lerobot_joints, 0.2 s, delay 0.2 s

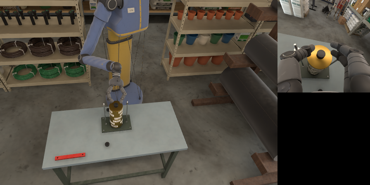R joints 0 33 1 119 17 -70 104, 770 -583 304, 73 -46 -51, -41 -89 21, 49, tips 0 -40 177, 15 30 177, -15 35 178. Torso joints 932. Base. Camera 1546 -1018 1345, -53 44 -73, 58 81 8
{"j1.pos": -0.4, "j2.pos": 33.2, "j3.pos": 1.1, "j4.pos": 118.6, "j5.pos": 17.1, "j6.pos": -70.0, "j7.pos": 103.8, "grip.pos": 32, "thumb_x.pos": 0.0, "thumb_y.pos": -39.7, "thumb_z.pos": 176.6, "index_x.pos": 15.2, "index_y.pos": 29.7, "index_z.pos": 177.3, "middle_x.pos": -15.2, "middle_y.pos": 34.7, "middle_z.pos": 178.1, "t1.pos": 931.7, "forward.pos": 0.0, "left.pos": 0.0, "turn_left.pos": 0.0}

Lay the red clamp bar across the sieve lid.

{"j1.pos": 0.2, "j2.pos": 22.7, "j3.pos": 14.2, "j4.pos": 122.7, "j5.pos": 1.2, "j6.pos": -65.9, "j7.pos": 109.6, "grip.pos": 43, "thumb_x.pos": 0.0, "thumb_y.pos": -46.1, "thumb_z.pos": 176.5, "index_x.pos": 15.2, "index_y.pos": 43.0, "index_z.pos": 177.7, "middle_x.pos": -15.2, "middle_y.pos": 43.7, "middle_z.pos": 177.9, "t1.pos": 931.9, "forward.pos": 0.0, "left.pos": 0.0, "turn_left.pos": 0.0}
